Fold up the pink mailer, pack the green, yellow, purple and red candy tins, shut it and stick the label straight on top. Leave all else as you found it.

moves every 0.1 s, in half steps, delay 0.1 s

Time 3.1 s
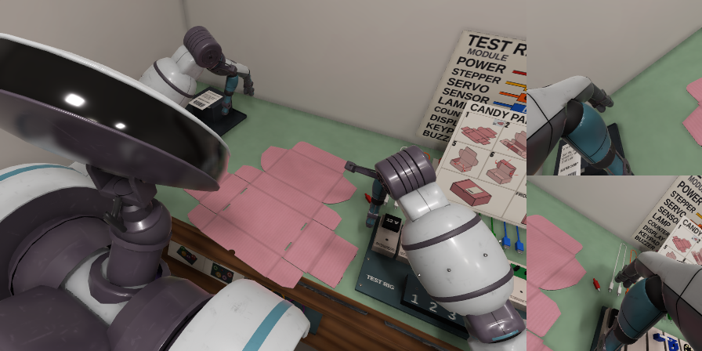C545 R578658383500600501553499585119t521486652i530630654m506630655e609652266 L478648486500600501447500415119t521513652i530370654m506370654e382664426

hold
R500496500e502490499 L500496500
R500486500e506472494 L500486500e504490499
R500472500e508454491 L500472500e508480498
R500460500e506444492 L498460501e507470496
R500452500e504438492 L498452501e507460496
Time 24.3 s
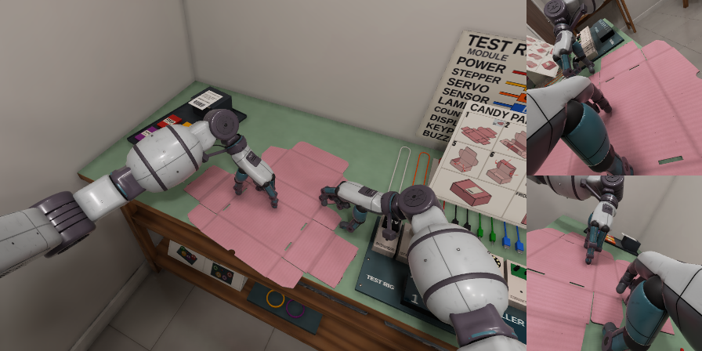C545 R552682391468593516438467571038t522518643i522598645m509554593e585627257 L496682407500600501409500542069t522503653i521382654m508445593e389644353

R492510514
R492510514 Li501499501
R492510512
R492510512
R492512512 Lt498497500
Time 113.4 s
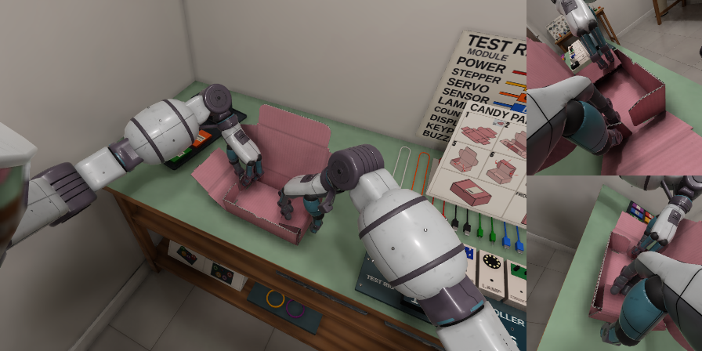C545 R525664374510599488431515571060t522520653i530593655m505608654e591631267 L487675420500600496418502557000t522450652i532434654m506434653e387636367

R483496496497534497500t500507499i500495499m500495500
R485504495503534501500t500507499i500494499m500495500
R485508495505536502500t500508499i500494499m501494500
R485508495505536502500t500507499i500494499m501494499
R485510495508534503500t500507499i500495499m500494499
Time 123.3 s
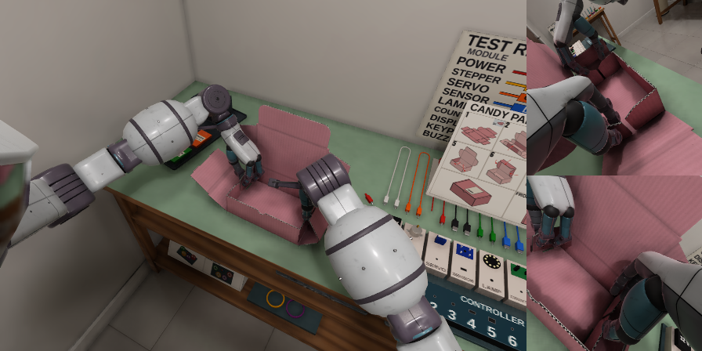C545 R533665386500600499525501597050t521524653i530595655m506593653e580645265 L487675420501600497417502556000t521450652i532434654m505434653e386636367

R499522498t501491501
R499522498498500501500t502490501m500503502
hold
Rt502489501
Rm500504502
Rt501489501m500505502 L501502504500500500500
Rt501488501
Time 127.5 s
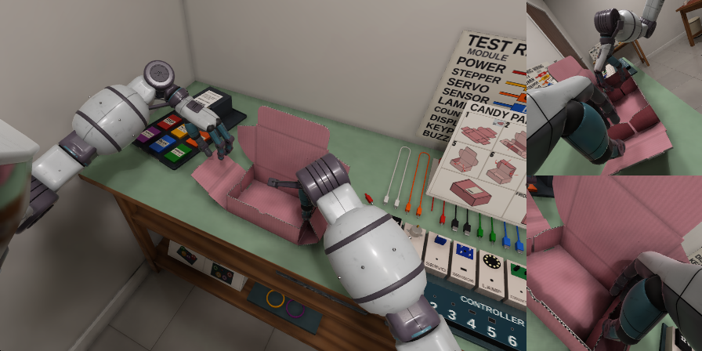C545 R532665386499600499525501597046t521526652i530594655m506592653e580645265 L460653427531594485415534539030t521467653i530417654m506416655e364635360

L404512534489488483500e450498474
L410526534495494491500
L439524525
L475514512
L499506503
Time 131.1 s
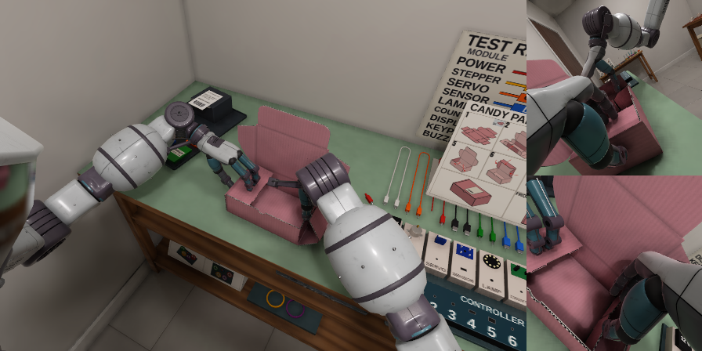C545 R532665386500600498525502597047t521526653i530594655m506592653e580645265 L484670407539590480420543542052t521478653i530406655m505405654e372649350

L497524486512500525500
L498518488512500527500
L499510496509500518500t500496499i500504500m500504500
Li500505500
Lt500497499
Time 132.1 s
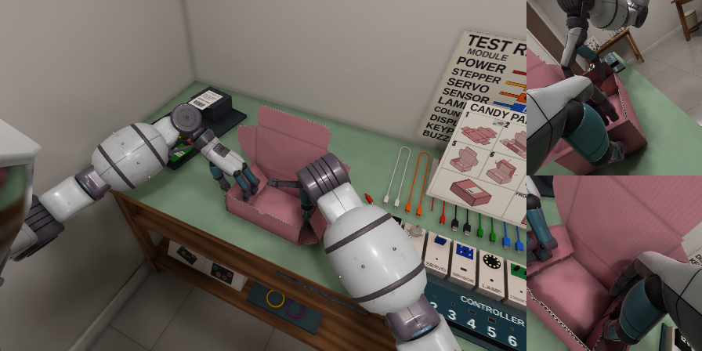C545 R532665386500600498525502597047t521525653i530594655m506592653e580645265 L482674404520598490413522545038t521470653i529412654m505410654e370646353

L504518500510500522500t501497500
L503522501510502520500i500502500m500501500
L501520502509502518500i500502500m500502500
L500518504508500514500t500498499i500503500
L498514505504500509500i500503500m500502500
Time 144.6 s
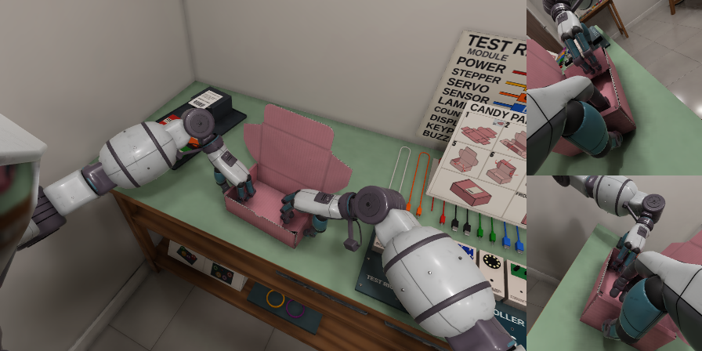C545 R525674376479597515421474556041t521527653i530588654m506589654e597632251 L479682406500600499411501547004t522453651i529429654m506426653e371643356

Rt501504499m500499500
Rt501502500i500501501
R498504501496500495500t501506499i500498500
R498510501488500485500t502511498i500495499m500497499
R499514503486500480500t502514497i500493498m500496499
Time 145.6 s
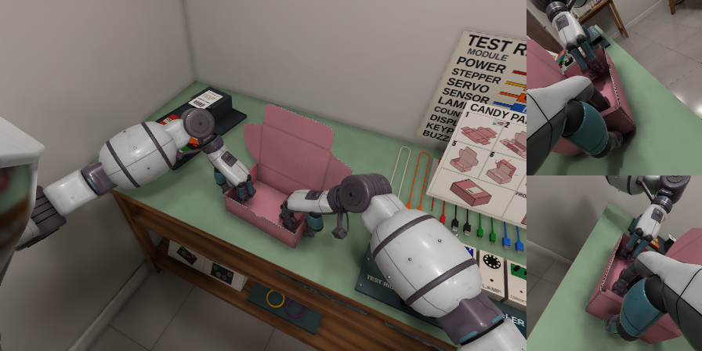C545 R526678375498600501418497558024t522537651i530579652m506583653e597627261 L479682406500600499411500547004t522453651i529429654m506426653e371643356

R502514499t501513497i500495499m500496500
R501512497t501514497i500494500m500496500
R503512497i500493499
R504510499t502514496i500492498m500496499
R504510499t502515496i500490497m501494498
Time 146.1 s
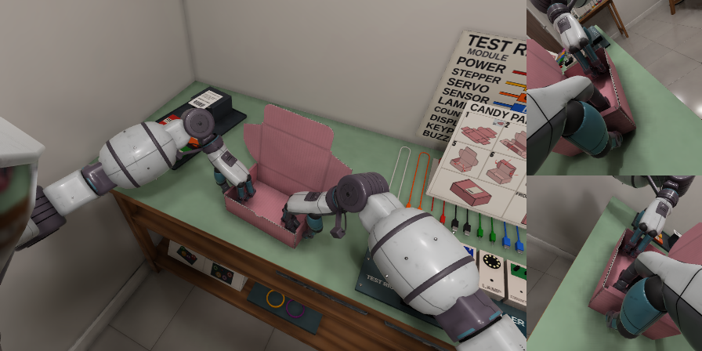C545 R527679374500600500418500558015t522542651i530576653m506578653e598627260 L479682406500600500411500546004t522453651i529429654m506426653e371643356

R503510497t502515496i500489497
Rt502515496m500494498
R502508499t502515496i500488497m500493498
R502508499t502516495i499487496m500492498
Rt502517494i499486495m501492497
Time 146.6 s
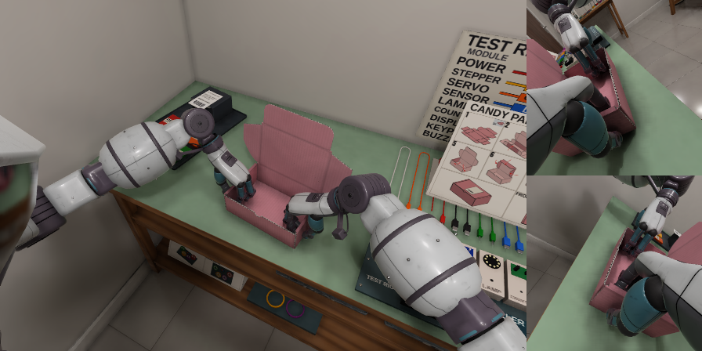C545 R528679374500600500418500558009t522546651i530575653m506576653e598627260 L479682406500600499411501547004t522453651i529429654m506426653e371643356

Rt502518494i499485495m500491497
Lt507480492m501509496
R500508500t502519493i500484494m500491496
Rt503520493i500483494m501490496
hold
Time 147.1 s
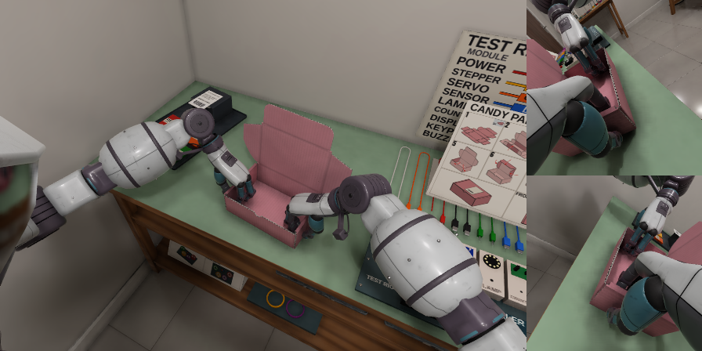C545 R528680374500600500418500558006t522548650i529573653m505574653e598627259 L479682406500600500411500547004t522453651i529429654m506427653e371643356

Rt503521492i500483493m501489495
Rt503522492i500483493
Rt503523491i500482493 L501502502500500500500
hold
Rt503524490i499481492m500488494
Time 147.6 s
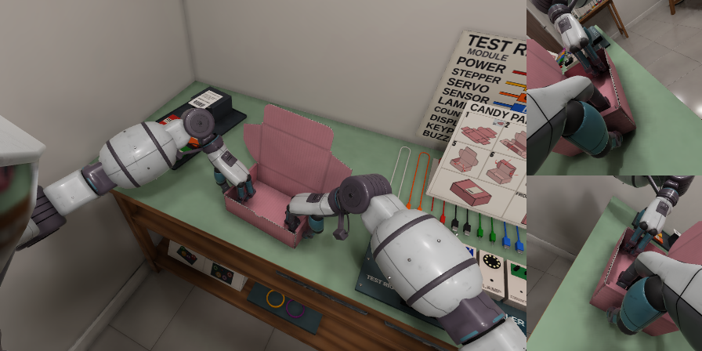C545 R529680374500600500418500558004t522548650i530572653m506573653e598627259 L479682406500600499412501547004t522453652i529429654m506427653e371643356

hold
L500500500500500500500
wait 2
L501502502
Rt502521492i499484493m501489494 Lt505485495i500508497m500506497
R498510501t501515495i500488495m501491495 L500506500500498500500t501496499i500502499m500502499
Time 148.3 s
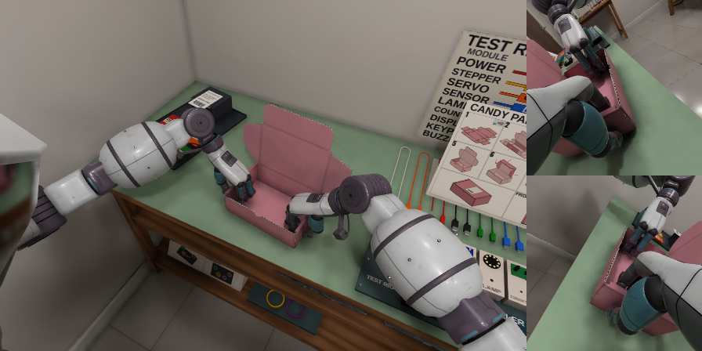C545 R528680374500600500418500558004t522548650i530572653m506573653e598627259 L479682406500600499412501547004t522453652i529429654m506427653e371643356

R498514501t501509498i500492497m501493496 L500508500t500501500i500499500m500499500
R498516501t501506499i500494498 L500508500501498502500
R500516500t500504499i500496498m500495497 L500506500
R502518499t501504499i500497499m500496498 L500492500
R501518497i500498500m500498499 L500474500t501502500i500497501m500498500
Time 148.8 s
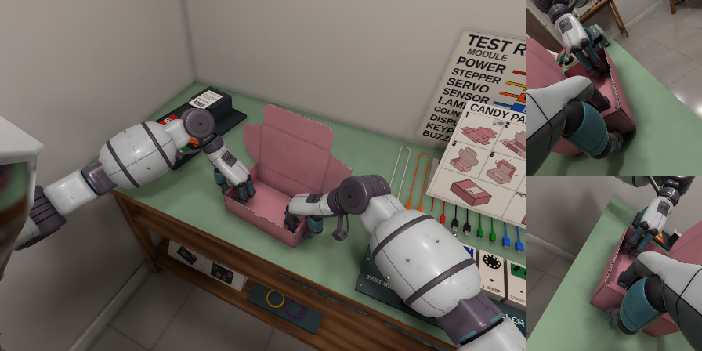C545 R528681374500600500418500558006t521545652i530571652m506571651e598628259 L479681406500600499411500546008t522455652i529428654m506425654e370643356

Rt501504499i500499500m500499500 L501448502i500497500m500497500
Rt501504499m500500501 L501430502t501502500i500497500m500497500
R502510499i500499500 L501424502
Rm500498500 L510428503499500496500t499502502i500500501m499500501
L538446505492500486500t499499502i500503501m499503501
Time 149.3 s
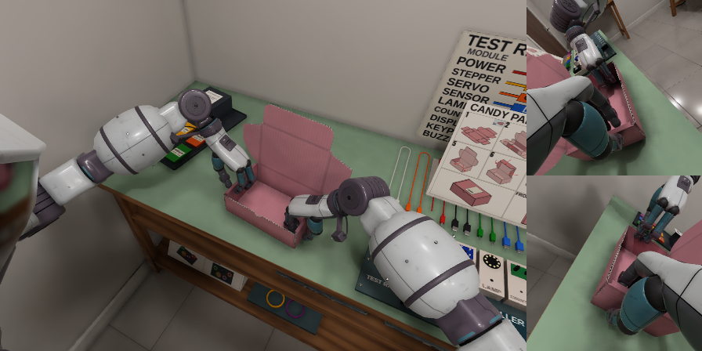C545 R528682374500600500418500558007t521545652i530572653m506573652e597628259 L480663406501600500411501546014t522457652i529424654m506422654e371638361

L569464506486500475500t499498501i500504500
L586480508482500470500t499496500i500505500m500505500
L593484508481500467500m500505500
L595490503483500466500t500499500i501500500m500502500
L592496495485498467500t501495499i500503499m500501500
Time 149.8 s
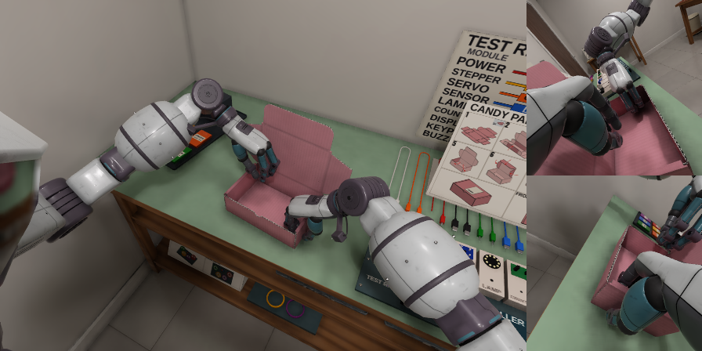C545 R528682374500600500418500558007t522545652i530572654m506572652e597628259 L504656407528595485416532544006t521455653i530429655m505428655e388644361

L586506478487498471500t500499500i500501500m500502500
L579516466488500473500
L574522457489500476500
L570524454490498478500
L568522455490498478500
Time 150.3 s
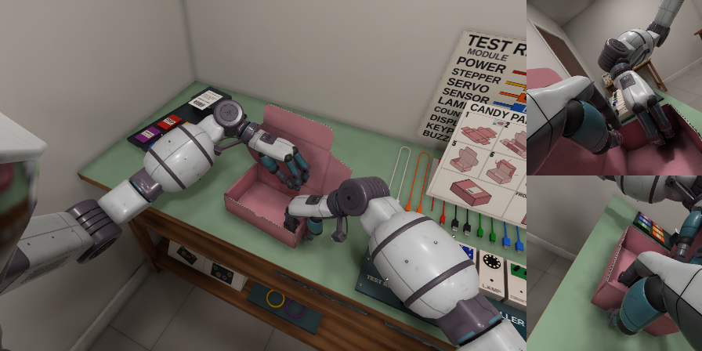C545 R528682374500600500418500558007t522545652i530572654m506572652e597628259 L526659397550583474427556538003t521453653i530430655m505430655e403655352

L560522460490500480500
L535512478
L511506494
hold
hold
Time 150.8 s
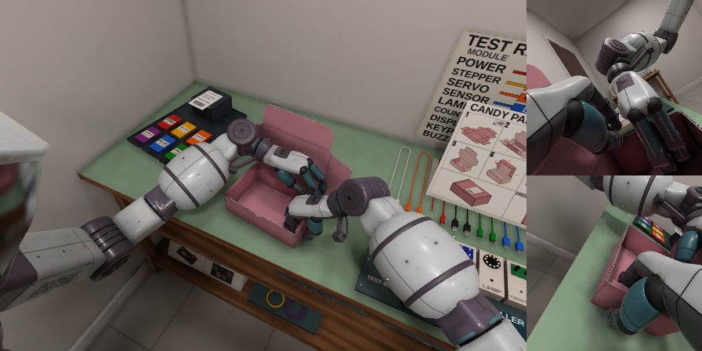C545 R528682374500600500418500558007t522545652i530572654m506572652e597628259 L535661392557577470432564536003t521453653i530430655m505430655e409659347

Rm500498500 L500500500
hold
L499498498
hold
hold
hold
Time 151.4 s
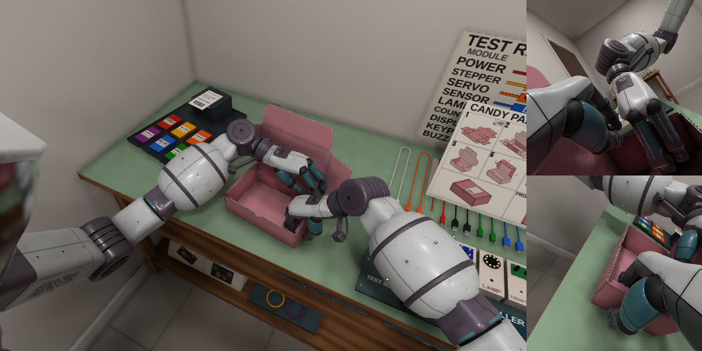C545 R528682374500600500418500558007t522545652i530572653m506572653e597628259 L535661391557577471432564536003t521453653i530430655m505430655e408659347

L500510500499500498500
L499524498
L499534498
L500532500
L500532500
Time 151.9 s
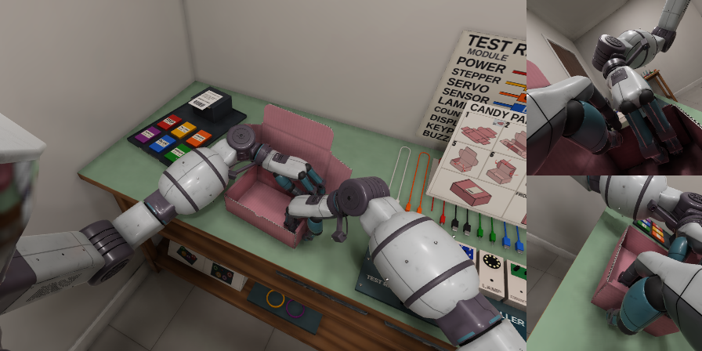C545 R528682374500600500418500558007t522545652i530572653m506572653e597628259 L535666391558576470433565536004t521453653i530430655m505428655e409661345

L502540499
L504544499i500503499m501505499
L504544499i500506498
L502544499i500508498m501509498
L503544501498500507500i500510497
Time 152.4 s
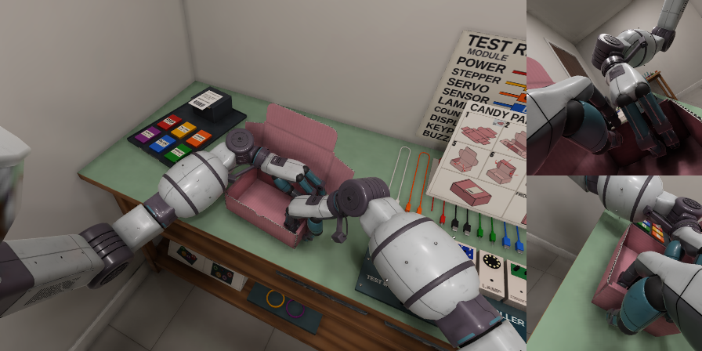C545 R528682374500600500418500558007t521545652i530571653m506572653e597628259 L534668391560574470435567536011t521453653i530423656m506421657e409661343

L503542501i500513497m500512497
L503542501i500514496m500514496
Rm500498499 L501544502i499516495m500515496
Li499517495m501516495
L503544501i499518494m501518495
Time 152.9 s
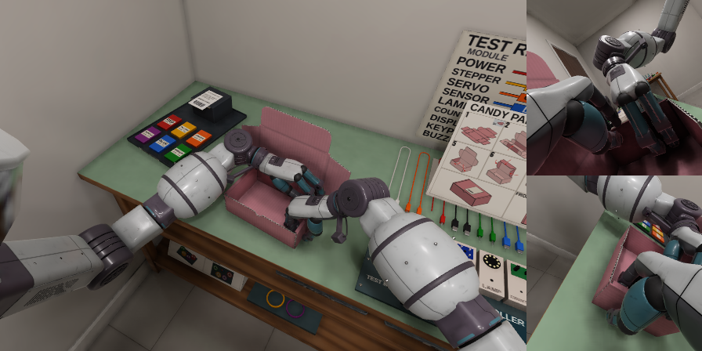C545 R528682374500600500418500558006t521545652i530571653m506572653e597628259 L533668392561573470435568535011t521453653i530423656m505421657e409661343

Li499519494m501519494
Li499521493m501520493
Li499521493m501522492
R502504506 Li499522492m501523491
Li499522492m501524491
Li500522492m501525490
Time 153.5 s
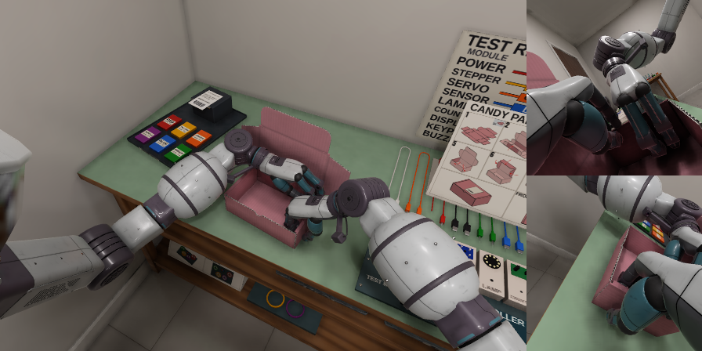C545 R528682374500600500418500558006t521545652i530571653m506572653e597628259 L534667392561573470436568535008t521454653i529426655m505424656e409662343

Li500522492m502525490
Rt502504500 Li500522491m503525489
R502506506 Li499522491m503525488
Rm500497499 Lm500526488
Ri500498500 Lm495526488
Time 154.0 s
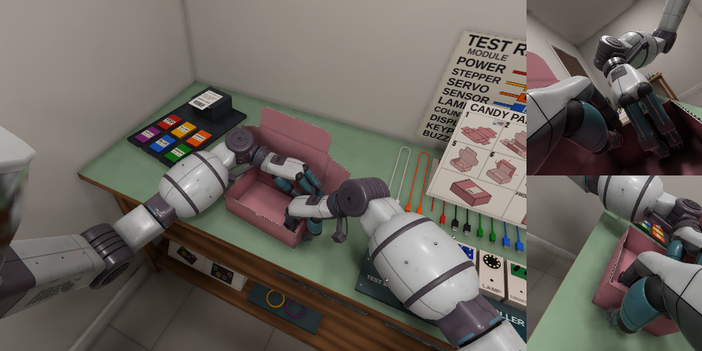C545 R528682374500600500418500558006t521545652i530572653m506572653e597628259 L535667392561573470436568535004t521453653i531430655m513427655e410661344

Rt502505499m501496499 Lm494526488
Rt501503499m500497499 L493544505
R502506506t500501500i500500499m500499500 L493518509m499526487
R501506504t500499500i500501500m500501500 L481494518502498512500t500502500i500518492m500524487
R503506501i500501500 L454474530504496516500t500506500i500510494m500517488
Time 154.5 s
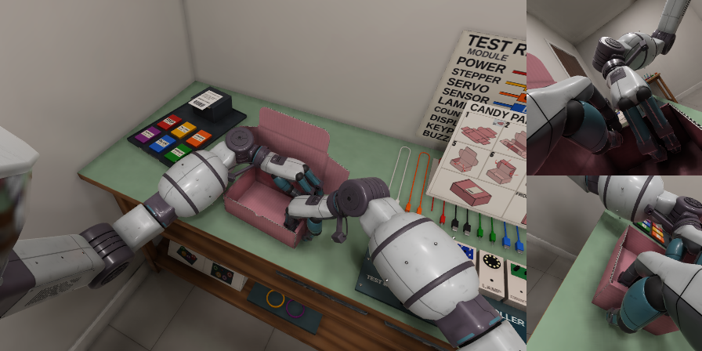C545 R528682374499600500418499558009t521545653i530573654m505576654e597628260 L533665392558575470433566535000t521455654i530439651m506437653e408661345

Rt500498500i500501500m500499499 L429456538506498515500t500509499i500498497m500506491
Rt500498500 L413446541506498515500t501508499i500488501m500497496
R503500497t500498500i500502500m500500499 L415452534506496517500t501498500i500487506m499485508
R502488499t500494500i500507500m500504499 L412460533506490515500t500498500i500487506m499482510
R500470500t500491501i500510501m500509500 L407468526502484512500t500501500i500488504m500482508
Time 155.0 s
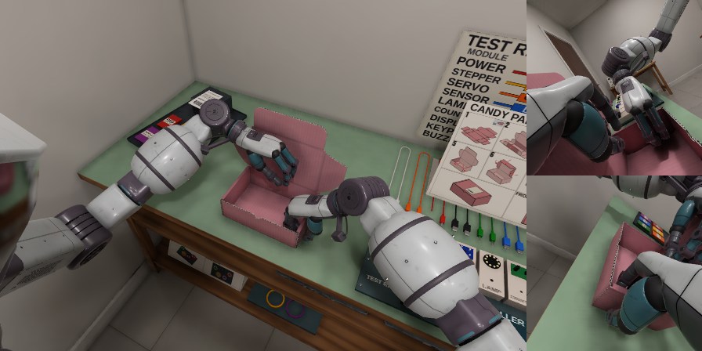C545 R528680374500600500418500558013t521542653i530575654m506576653e598628259 L511653402549584477423554535009t522460653i530429654m505432651e391653352

R498450501t500491501i500507501m500508501 L401480514500474511500t500507500i500488501m501484503e396490479
R497434499m500504501 L400486506499468509500t500510500i500488500m501487501e385494462
R499430498i500501500 L400490501498464507500t500511500i500488500m500488500
R504434494500504500500i500501500 L404492500498464505500t500511500i500489500m500489500
R511442483505516502500t501495500i500505500m500504501 L410496500500466504500t500512500i500489500m500489500
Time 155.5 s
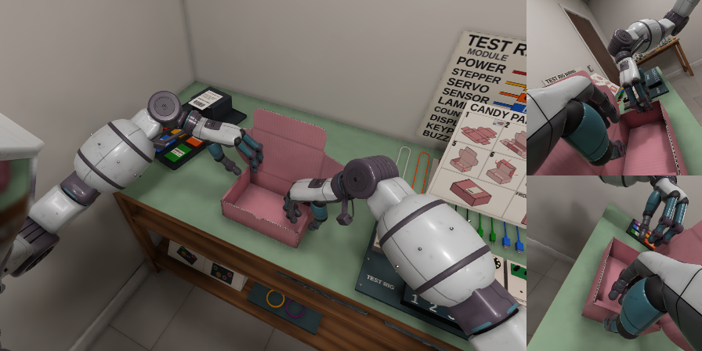C545 R528663374500600501419500559029t521533654i530583654m505583654e601621261 L483648405546588491412547510042t521473653i530411655m506411654e361651342

R516452475510526505500t501492499i500508500m500507500 L425496500500472504500t500510500i500491500m500491500
R518464468511532507500t500489500i500510500m500510500 L459498498499484503500t500506500
R520468467514534508500t500489500i500511500m500511500
R520472467514532508500t500491500i500508500
R518474470514532508500m500505500
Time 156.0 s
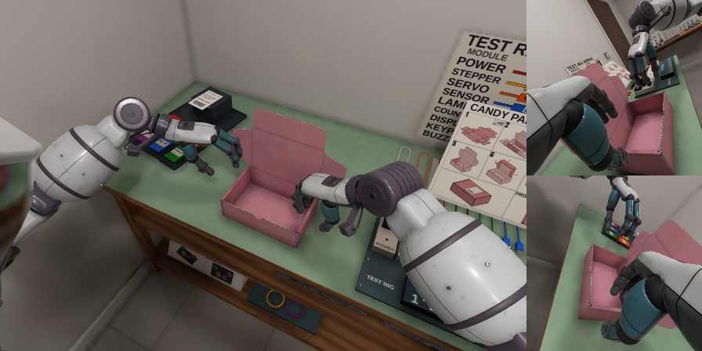C545 R533651366496599513439488579056t521520653i530596655m505596654e607619242 L474647405546589497411546497060t521482653i530402655m506402654e351650335

R516472468514532508500 L500502500
R512474470513528506500
R508486482507516502500
hold
hold
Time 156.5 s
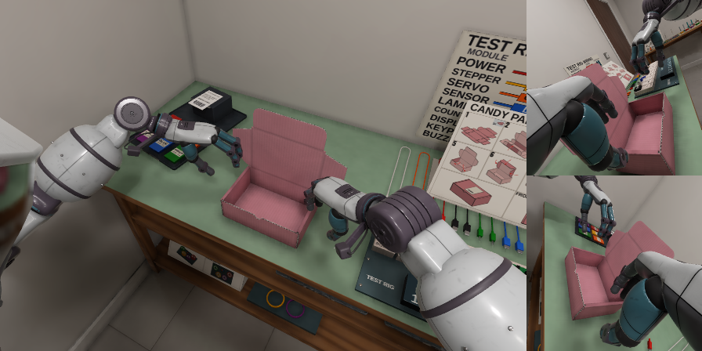C545 R536646361496597522457478587060t521518653i530598655m505598654e608618230 L473647405546589497411546498060t521482653i530402655m506402654e351650335

hold
hold
hold
R499500496 L499502498
hold
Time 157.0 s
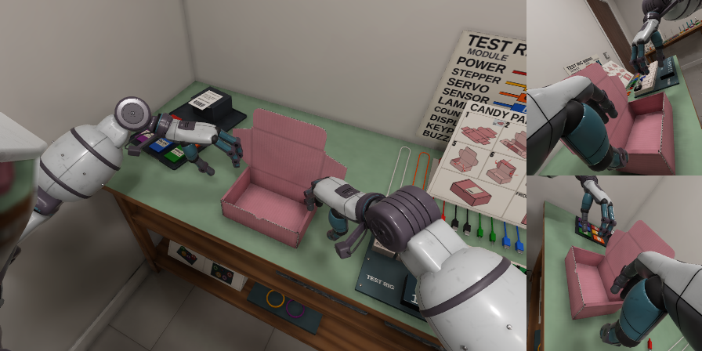C545 R536646361496598522456479587060t521518653i530598655m505598654e608618230 L473647405546589497411545498060t521482653i530402655m506402654e351650335

R502502499
Re504494499
hold
hold
B500498497
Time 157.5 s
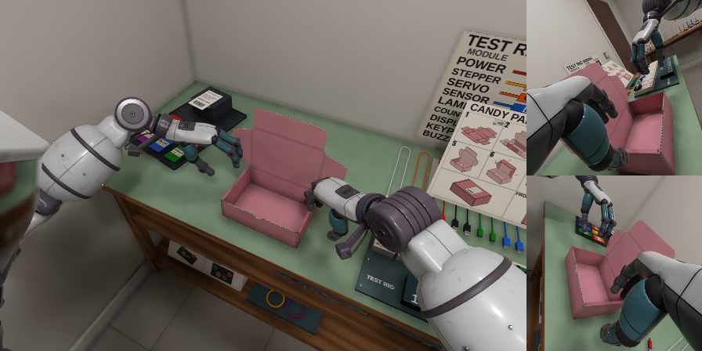C545 R536646361496598522456479587060t521518653i530598655m505598654e609617230 L473648405546589497411545498060t521482653i530402655m506402654e351650335

B500493492
B500486486
L505500496 B500479480
B500474475
B499470470
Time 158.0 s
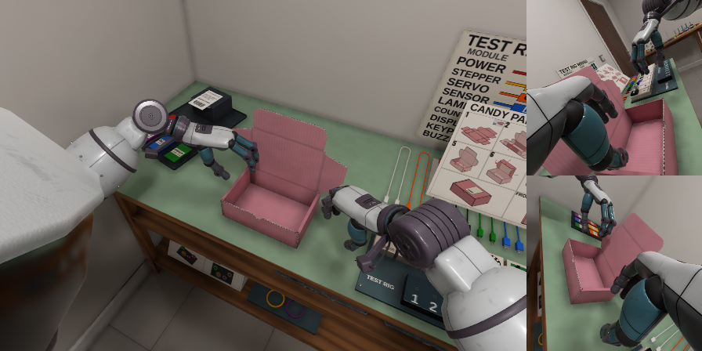C545 R551646351497598522462479590060t521518653i530598655m505598654e616617217 L491648399545589494411546503060t521482653i530402655m506402654e364650337

B499467467
B499466466
R499500498 B499467467
B499468468
B499470470
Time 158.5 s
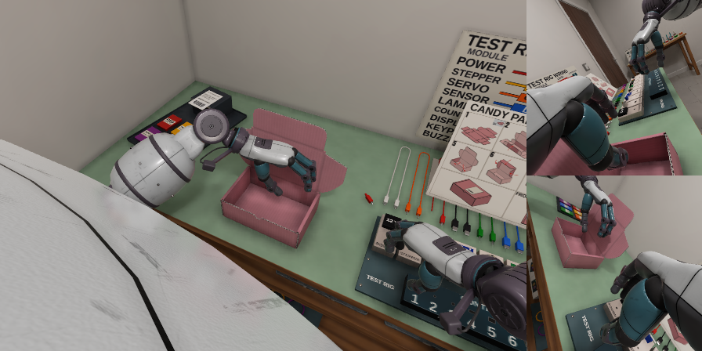C545 R580646328500598522473479594060t521518653i530598655m505598654e627617186 L527648383544589489412545514060t521482653i530402655m506402654e393650338

B500474473
B500479479
B500485485
B500491491
hold
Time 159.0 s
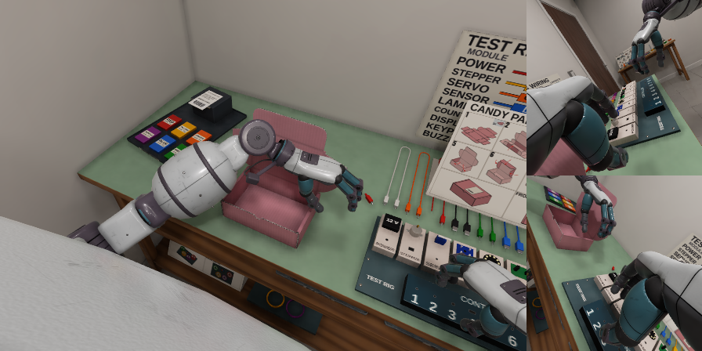C545 R596646313501597522480478596060t521518653i530598655m505598654e632617168 L547648372543589486413545521060t521482653i530402655m506402654e410650336

hold
hold
hold
hold
hold
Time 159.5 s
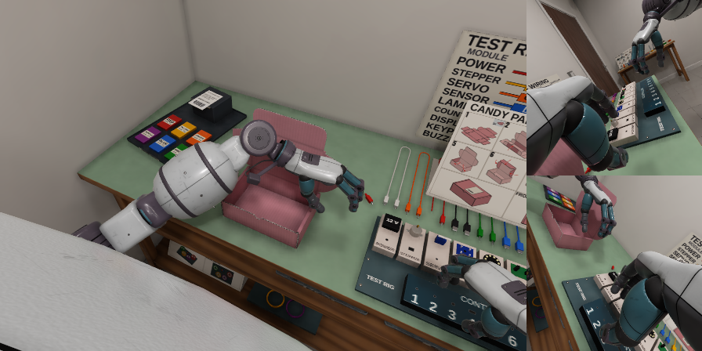C545 R595646313501598522480479596060t521518653i530598655m505598654e632617169 L546648372543589486413545521060t521482653i530402655m506402654e409650336

E513498
E541493
E575486
E604481
E619478
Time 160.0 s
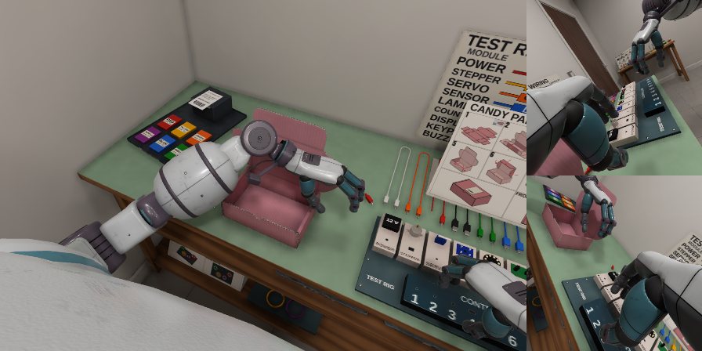C545 R595646313501598522480479596060t521518653i530598655m505598654e632617168 L546648372543589486413545521060t521482653i530402655m506402654e409650336

E616479
E595482
E560489
hold
hold
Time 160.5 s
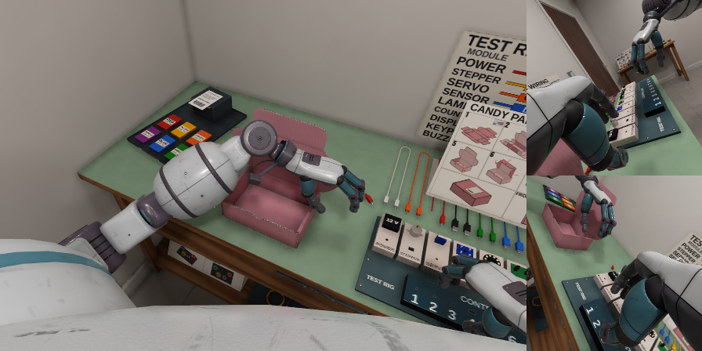C545 R595646313501598522480479596060t521518653i530598655m505598654e632617168 L546648372543589486413545521060t521482653i530402655m506402654e410650336

hold
hold
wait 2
L477498509500484504500i500501500
L454496517499468508500
L441494519499464510500
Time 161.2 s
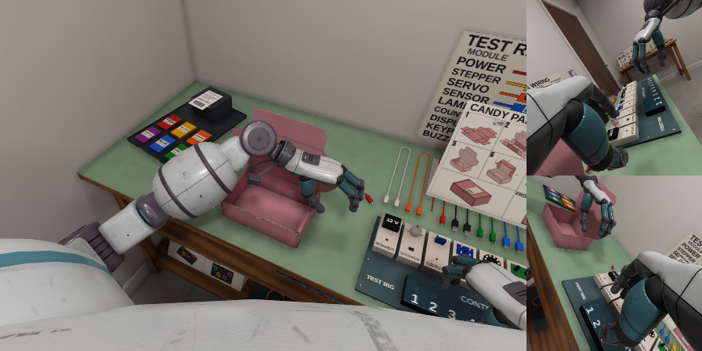C545 R596646313501598522480479596060t521518653i530598655m505598654e632617168 L543648374542590489411543513060t521482653i530402655m506402654e403648334

L444494518499464510500
L445496520499462508500
L447498520499462510500e451492468
L448496518499464510500e461496471
L448496518499464510500e467498472
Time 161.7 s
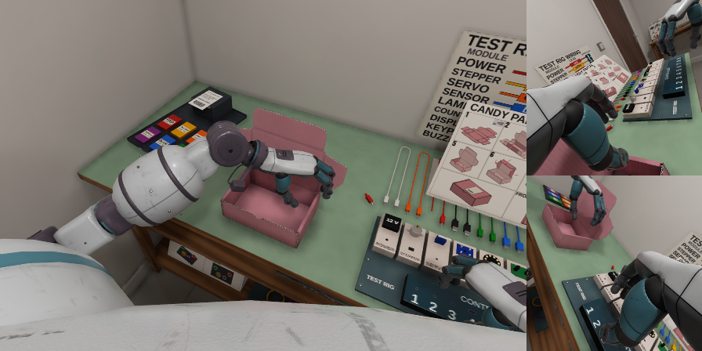C545 R595646313501598522480479596060t521518653i530598655m505598654e632617168 L528646379536593501409535480060t521482653i530403655m506402654e388644327

L447498520499464510500e473502473
L447496522501464510500e481504474
L447498520499462512500
L447498522499462512500
L447498526499464510500
